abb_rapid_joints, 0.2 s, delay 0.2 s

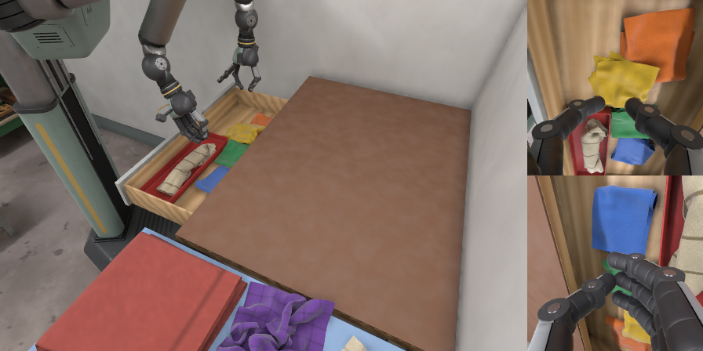R joints 102 -4 -139 133 -75 -31 77, 386 -165 838, 43 -26 -87, -75 44 -50, 0, tips 0 -8 144, 23 2 146, 0 6 147, -23 2 145. L joints 95 25 -116 92 -62 10 -54, 534 107 851, -7 -11 -99, 86 -51 -1, 19, tips 0 19 145, 23 -103 129, 0 -18 147, -23 -101 131. Torso joints 744. Base. Camera 530 -966 1429, 4 71 -70, 100 -8 -2
T_ROB_R: MoveAbsJ [102.1,-3.5,-138.7,133.0,-74.7,-31.5,77.1], vmax, fine, tool0;
T_ROB_R: g_MoveTo 0.0;
T_ROB_R: Set_thumb [0.0,-8.1,144.1];
T_ROB_R: Set_index [23.0,1.9,145.6];
T_ROB_R: Set_middle [0.0,6.5,147.4];
T_ROB_R: Set_ring [-23.0,2.0,145.5];
T_ROB_L: MoveAbsJ [95.4,25.2,-116.1,92.2,-61.5,9.7,-53.5], vmax, fine, tool0;
T_ROB_L: g_MoveTo 19.4;
T_ROB_L: Set_thumb [0.0,19.3,144.9];
T_ROB_L: Set_index [23.0,-102.7,128.7];
T_ROB_L: Set_middle [0.0,-17.9,146.5];
T_ROB_L: Set_ring [-23.0,-100.8,130.9];
Set_torso [743.8];
Set_base [0.0,0.0,0.0];

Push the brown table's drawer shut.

T_ROB_R: MoveAbsJ [102.1,-3.3,-138.7,132.6,-74.4,-31.4,76.3], vmax, fine, tool0;
T_ROB_R: Set_thumb [0.0,-5.1,143.1];
T_ROB_R: Set_index [23.0,2.0,145.6];
T_ROB_R: Set_middle [0.0,2.5,145.4];
T_ROB_R: Set_ring [-23.0,1.9,145.4];
T_ROB_L: MoveAbsJ [95.3,25.0,-116.2,91.6,-61.4,10.0,-53.9], vmax, fine, tool0;
T_ROB_L: g_MoveTo 20.3;
T_ROB_L: Set_thumb [0.0,20.1,145.0];
T_ROB_L: Set_index [23.0,-102.8,128.6];
T_ROB_L: Set_middle [0.0,-18.7,146.6];
T_ROB_L: Set_ring [-23.0,-103.1,129.4];
Set_base [-89.2,53.4,-0.1];
